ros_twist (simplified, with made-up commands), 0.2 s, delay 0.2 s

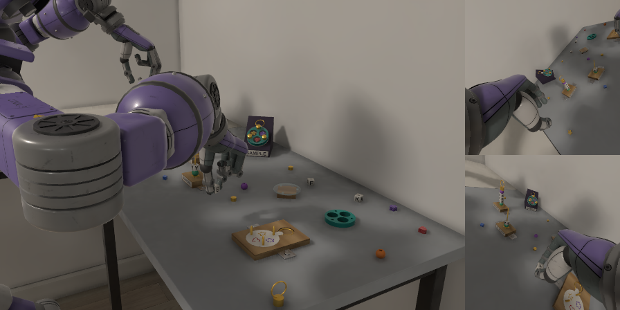R 444 -216 873, -6 16 -99, 93 38 0, 3, tips 15 32 124, 16 57 125, 6 44 69, -10 40 61. L 449 235 1002, 0 0 -100, -92 39 0, 31, tips 15 -24 124, 24 -70 125, 7 -70 126, -10 -40 66. Base. Camera 98 -922 1214, 45 83 -34, 88 -47 0

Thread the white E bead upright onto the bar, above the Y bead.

right_twist: {linear: {x: 0.048, y: 0.230, z: 0.072}, angular: {x: 0.02, y: -0.02, z: -0.36}}
right_gripper: {position: 0.000}
right_thumb: {thumb_x: -0.004, thumb_y: 0.011, thumb_z: -0.005}
right_index: {index_x: 0.000, index_y: -0.017, index_z: -0.008}
right_middle: {middle_x: 0.000, middle_y: 0.000, middle_z: -0.009}
right_ring: {ring_x: 0.000, ring_y: 0.000, ring_z: 0.000}
left_twist: {linear: {x: 0.000, y: 0.000, z: 0.000}, angular: {x: 0.00, y: 0.00, z: 0.00}}
left_gripper: {position: 0.031}
left_thumb: {thumb_x: 0.000, thumb_y: 0.000, thumb_z: 0.000}
left_index: {index_x: 0.000, index_y: 0.000, index_z: 0.000}
left_middle: {middle_x: 0.000, middle_y: 0.000, middle_z: 0.000}
left_ring: {ring_x: 0.000, ring_y: 0.000, ring_z: 0.000}
cmd_vel: {linear: {x: 0.000, y: 0.000}, angular: {z: 0.00}}
